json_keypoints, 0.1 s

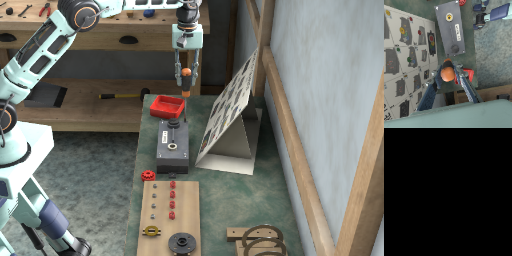R 477 412 238, 0 0 -100, -96 -27 0, 32. Base. Camera 799 -1054 1051, -16 81 -56, 98 22 3
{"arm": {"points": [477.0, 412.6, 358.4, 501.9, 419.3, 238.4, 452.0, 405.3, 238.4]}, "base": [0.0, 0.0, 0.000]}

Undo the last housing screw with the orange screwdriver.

{"arm": {"points": [476.6, 412.3, 354.4, 483.0, 418.6, 234.3, 468.7, 404.6, 234.5]}, "base": [-0.1, -0.2, 0.000]}
